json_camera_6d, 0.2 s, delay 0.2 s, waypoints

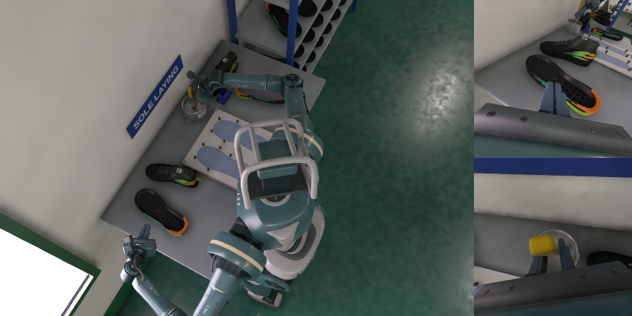R -199 -260 1923, -56 26 79, 13 -91 40, 21. L -346 267 1692, 10 -62 78, 99 6 -8, 2. Base. Camera 1715, -6 -43 -90
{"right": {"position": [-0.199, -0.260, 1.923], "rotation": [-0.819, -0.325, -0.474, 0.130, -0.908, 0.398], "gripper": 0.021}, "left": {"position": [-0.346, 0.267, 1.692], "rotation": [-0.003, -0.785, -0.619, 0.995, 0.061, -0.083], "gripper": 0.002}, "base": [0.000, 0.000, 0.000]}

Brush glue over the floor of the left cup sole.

{"right": {"position": [-0.199, -0.260, 1.922], "rotation": [-0.819, -0.325, -0.474, 0.130, -0.908, 0.398], "gripper": 0.000}, "left": {"position": [-0.346, 0.267, 1.692], "rotation": [-0.003, -0.785, -0.619, 0.995, 0.061, -0.083], "gripper": 0.006}, "base": [0.000, 0.000, 0.000]}
